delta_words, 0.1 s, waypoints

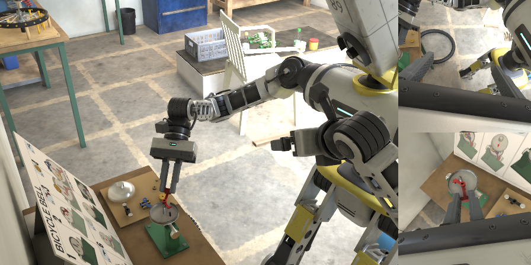R -87 650 725, -16 64 -75, -98 0 21, 15. L 204 453 637, -14 60 79, 98 0 18, 110. Camera 1621, -1 56 83, 100 1 0

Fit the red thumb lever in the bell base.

R left 1 down 13 tipaway 0 close 4
